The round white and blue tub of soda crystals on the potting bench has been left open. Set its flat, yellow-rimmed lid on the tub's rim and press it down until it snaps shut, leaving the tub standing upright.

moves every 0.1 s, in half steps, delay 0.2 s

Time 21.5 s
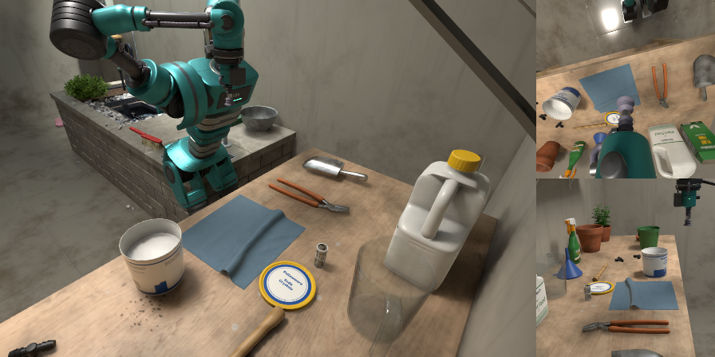C533 R477561422500600500566500575040e409521405

hold
R505502491500502500500
R510506478500506500500
R519514456500508498500
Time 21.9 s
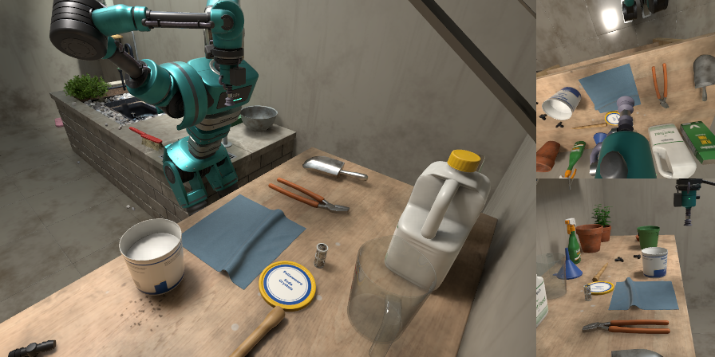C533 R477561421500600499566500575040e409521405

R531522434500510498500
R538528418498512498500
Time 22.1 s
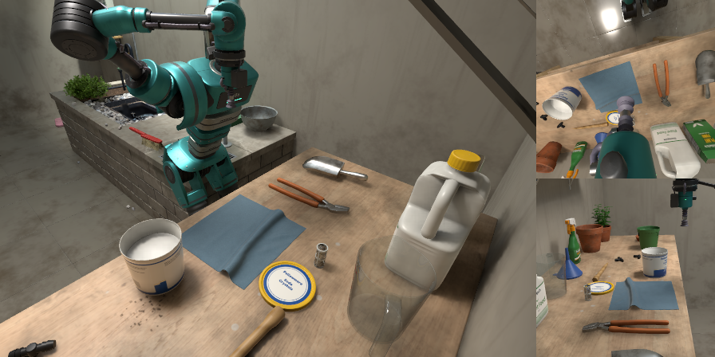C533 R479562418500600499568500573040e410521404

R541532412498512498500
R539534410497512496500
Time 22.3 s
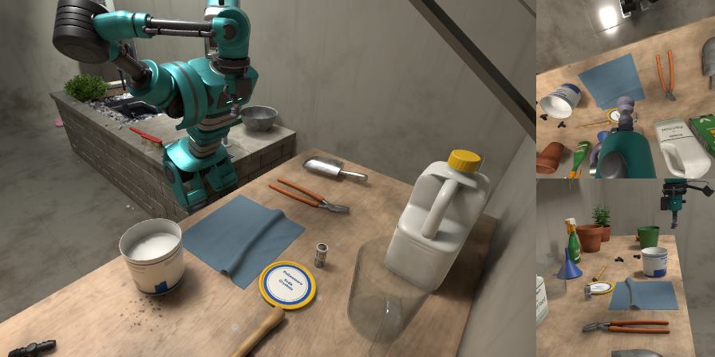C533 R483565410501600500571500571040e412522402

R539536410497514496500
R541538412497514496500
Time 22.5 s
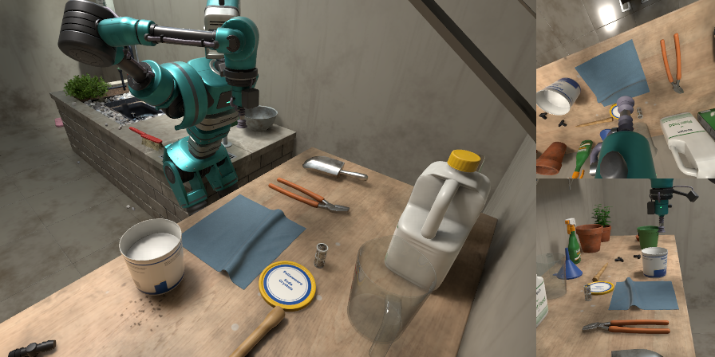C533 R487569400501600499574500567040e415523400

R541540412498512498500
R539542412498512498500
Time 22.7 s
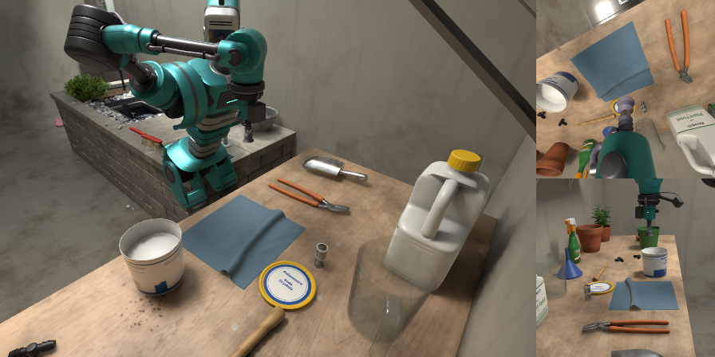C533 R491573390502600498577499563040e419525398

R540546414497512496500
R538550416497512496500e548540473
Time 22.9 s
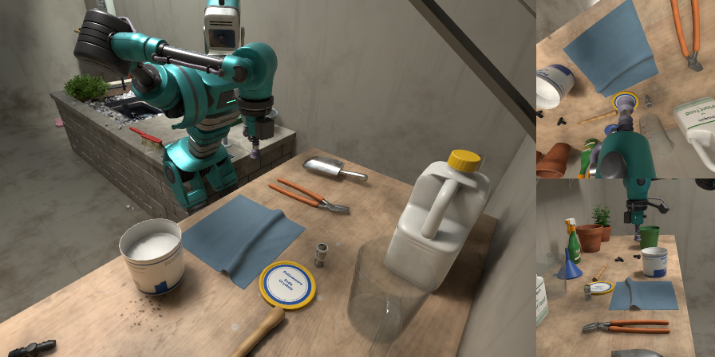C533 R496577381502600498580499560040e424527396

R538552418497512496500e550548473
R537558420499514496500e553552477
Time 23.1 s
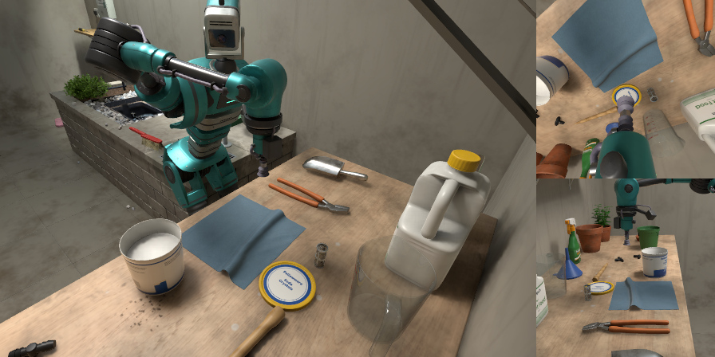C533 R500582371503600497583499556040e430529394

R536562425499514496500e553558479
R532568429497512496500e556558482
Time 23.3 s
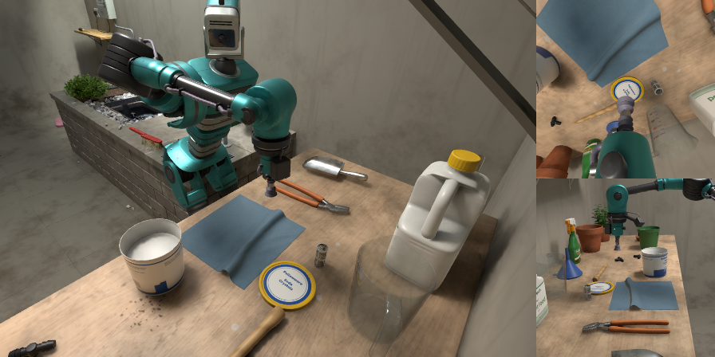C533 R504588363504600497585498552040e436535391

R531576434497512496500e557560488
R525574447497514496500e545556492
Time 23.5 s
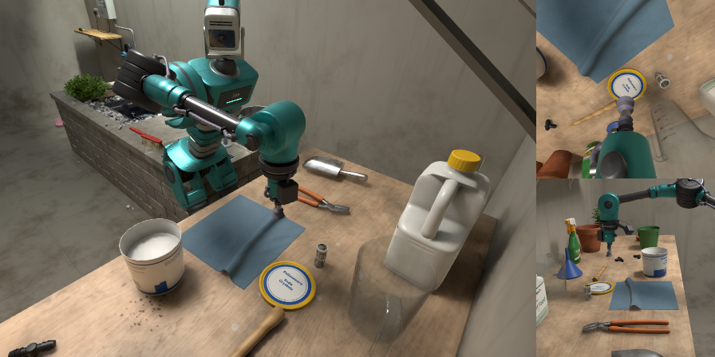C533 R508595354505600497588497547040e442541388

R519568460497514496500e537554493
R514552473498510498500
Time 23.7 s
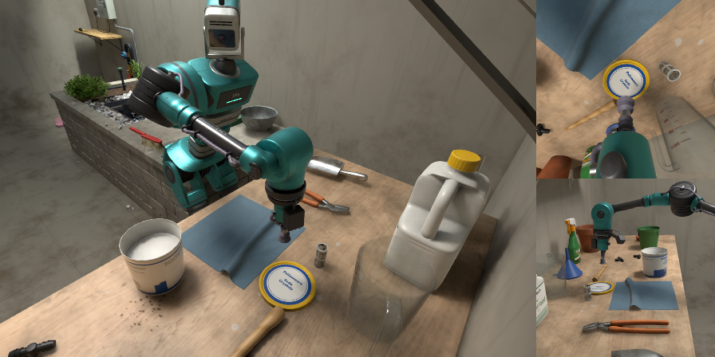C533 R511604348505600496590497543040e448548387

R508536486498508498500
R503518495
